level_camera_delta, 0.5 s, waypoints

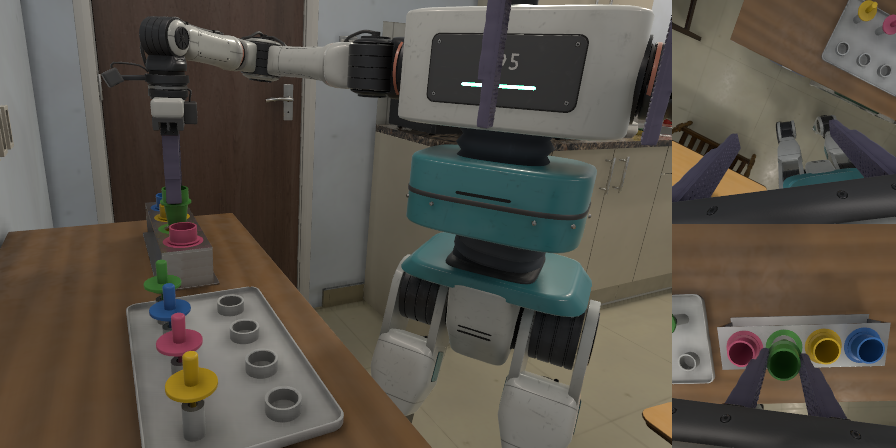R -277 229 826, 0 100 0, -27 0 96, 43. L 211 40 447, 0 100 0, -86 0 52, 128. Base. Camera 367, 2 32 95, 100 -5 0

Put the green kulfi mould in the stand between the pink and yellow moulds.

R500548500500499500498 L500500500 B500500500
